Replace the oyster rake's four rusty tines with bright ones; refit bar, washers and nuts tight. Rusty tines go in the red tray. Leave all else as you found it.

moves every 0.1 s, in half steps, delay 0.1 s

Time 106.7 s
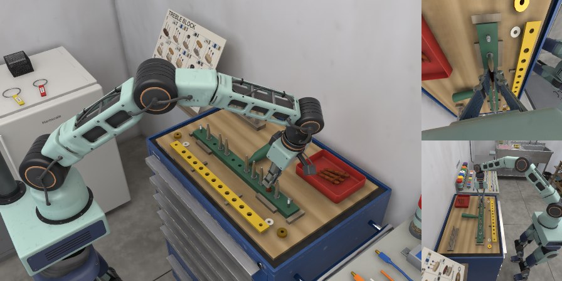C538 R529705460475594524430500429011e464609437

hold
hold
R500486500
R500470500
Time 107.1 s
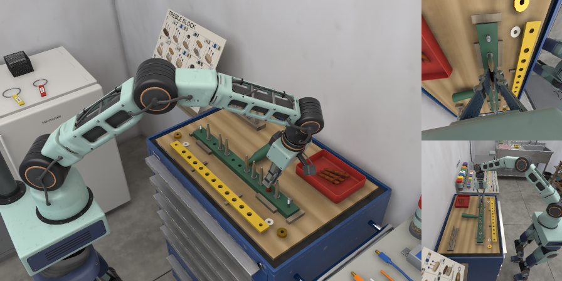C538 R529705460475594524430500429010e464609437

R505448502498500496500
R515436508494502496500
R536444522486502489500
R558466534477504485500
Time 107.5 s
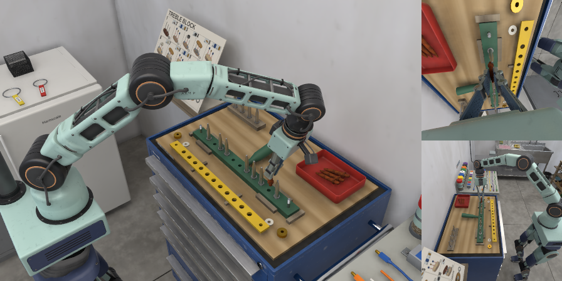C538 R531693461478595521429500429010e462606441

R566488533469506480500
R564504528467506474500
R557512520465506471500
R553514516465508471500
